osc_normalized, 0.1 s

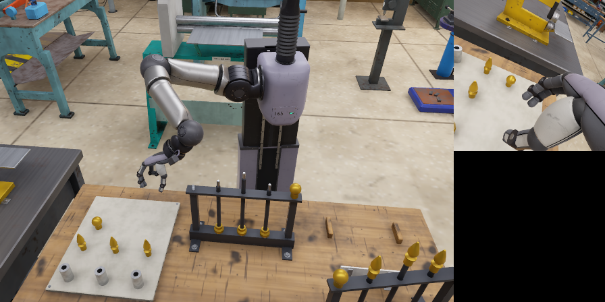R 408 -435 189, 33 -15 -93, -43 -90 0, 44, tips 13 11 104, 20 68 105, 6 67 105, -8 34 55. Base. Camera 1177 -276 906, -79 6 -61, 7 100 0

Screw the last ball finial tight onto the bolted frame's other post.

[-0.023, -0.183, -0.105, -0.035, 0.079, 0.091, -0.09, 0.000, 0.000, 0.000, 0.000, 0.000, 0.000, 0.000, 0.000, 0.000, 0.000, 0.000, 0.000, 0.000, 0.000, 0.000]
